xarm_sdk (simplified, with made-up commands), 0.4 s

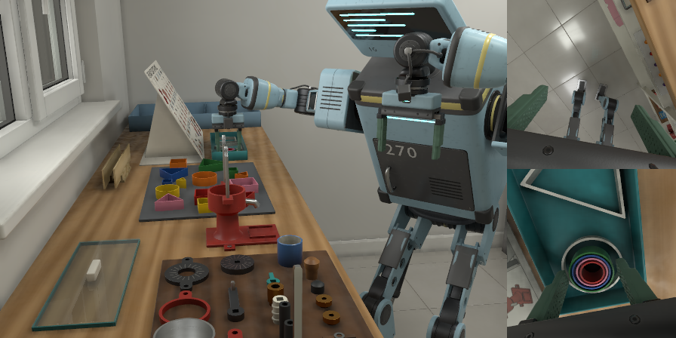R 124 -691 885, 0 0 -100, -70 71 -1, 63. L 421 99 1051, 0 0 -100, 0 -100 0, 110. Base. Camera 1476 542 1328, -74 -61 -28, -63 77 -2
right.set_servo_cartesian([123.6, -690.9, 885.0, -179.7, 0.0, -135.4])
right.set_gripper_position(489)
left.set_servo_cartesian([420.9, 98.8, 1050.8, 180.0, 0.0, 0.1])
left.set_gripper_position(850)
base.move(0.0, 0.0, 0.0)

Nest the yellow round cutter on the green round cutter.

right.set_servo_cartesian([150.2, -673.8, 916.7, -179.7, 0.0, -135.0])
right.set_gripper_position(590)
left.set_servo_cartesian([420.9, 98.9, 1050.8, 180.0, 0.0, 0.1])
base.move(0.1, -0.1, 0.0)
